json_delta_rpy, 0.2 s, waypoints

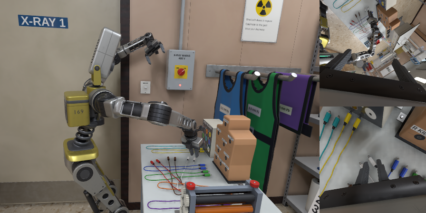R 501 -343 865, 37 14 -92, 35 -94 0, 22. L 437 46 1392, -10 -78 -62, 51 -57 64, 110. Base. Camera -197 -1172 1385, 47 85 -23, 88 -48 4

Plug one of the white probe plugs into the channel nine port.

{"right": {"position": {"x": 0.0, "y": 3.2, "z": -16.0}, "rotation": {"roll": 0.0, "pitch": 0.1, "yaw": 0.0}, "grip": 0.25}, "left": {"position": {"x": 0.6, "y": 0.1, "z": -0.1}, "rotation": {"roll": 0.2, "pitch": -0.1, "yaw": -0.1}}}
